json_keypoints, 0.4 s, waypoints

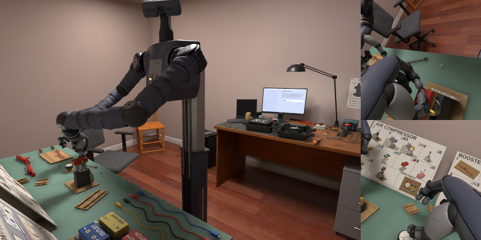R 498 -280 983, 29 51 -81, 83 29 47, 46, tips 15 16 124, 24 77 126, 7 77 126, -10 40 66, -21 39 60. L 469 -64 989, 1 1 -100, 47 88 1, 0, tips 18 -34 106, 19 -55 108, 6 -44 64, -9 -41 58, -21 -41 52. Base. Camera 637 978 1383, -54 -81 -23, -83 56 -2
{"right": {"points": [463.7, -340.9, 1080.8, 470.7, -289.4, 967.7, 525.6, -270.3, 999.0], "thumb": [15.2, 16.1, 124.5], "index": [24.0, 77.2, 125.7], "middle": [6.6, 77.1, 125.5], "ring": [-9.7, 39.8, 66.1], "little": [-21.2, 38.8, 59.6]}, "left": {"points": [468.1, -64.8, 1109.5, 474.1, -55.0, 989.6, 464.6, -72.8, 989.4], "thumb": [17.7, -34.2, 106.4], "index": [18.7, -55.0, 107.7], "middle": [6.4, -43.7, 64.0], "ring": [-9.5, -40.8, 57.5], "little": [-21.4, -40.8, 52.0]}, "base": [0.0, 0.0, 0.000]}

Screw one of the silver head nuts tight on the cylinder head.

{"right": {"points": [464.2, -341.7, 1080.1, 471.0, -290.1, 967.0, 526.1, -270.9, 998.5], "thumb": [15.1, 16.2, 124.5], "index": [24.0, 77.0, 125.7], "middle": [6.6, 77.9, 125.4], "ring": [-9.8, 39.8, 66.1], "little": [-21.0, 39.0, 58.7]}, "left": {"points": [467.4, -64.7, 1108.4, 476.3, -57.2, 988.4, 459.4, -72.5, 988.4], "thumb": [17.2, -32.1, 106.4], "index": [17.8, -56.8, 107.4], "middle": [6.3, -43.7, 63.8], "ring": [-9.4, -41.1, 58.3], "little": [-21.1, -40.8, 51.9]}, "base": [0.0, 0.0, -0.001]}
